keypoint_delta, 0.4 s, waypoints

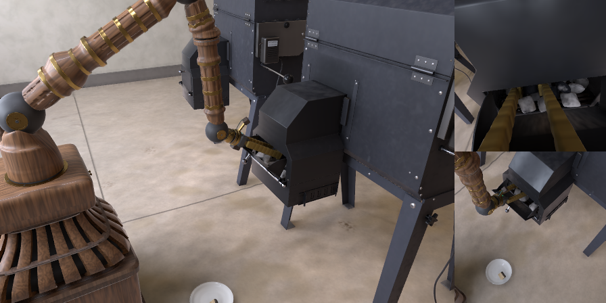R 209 769 1471, 79 49 37, 42 0 -91, 46. Camera 1394, 0 46 89, 100 0 0

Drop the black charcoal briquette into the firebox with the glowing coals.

R500500500494500513506500487
